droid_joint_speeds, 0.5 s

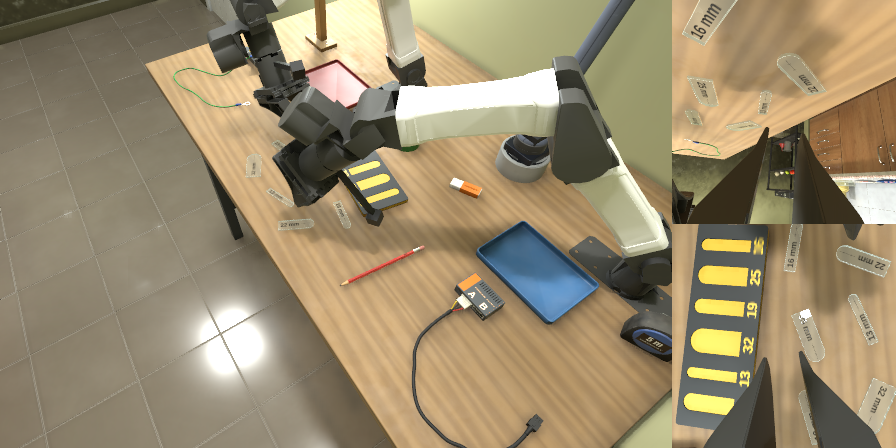R joints -12 17 97 76 62 69, 375 -251 111, -5 48 -87, 99 10 0, 25. L joints 45 45 60 36 77 -22, 458 -122 73, 28 -59 -76, 94 34 8, 25. Camera 667 329 651, -31 -51 -80, -84 54 -2

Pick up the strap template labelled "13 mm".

[0.00, 0.00, 0.00, 0.00, 0.00, 0.00, 0.67, 0.04, 0.48, -0.63, 0.24, -0.09, 0.02, 0.67]
